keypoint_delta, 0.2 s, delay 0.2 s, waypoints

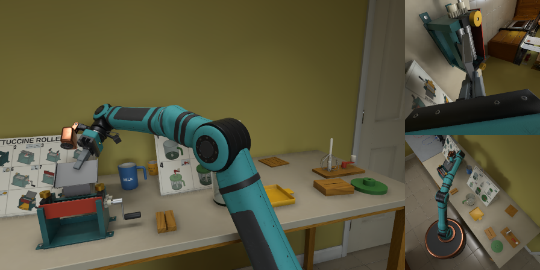R -435 280 789, -26 64 -72, 17 -70 -69, 2. Base. Camera 472, -1 23 97, 100 3 0

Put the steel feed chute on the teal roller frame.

R501509498503496496501503502 B500500500
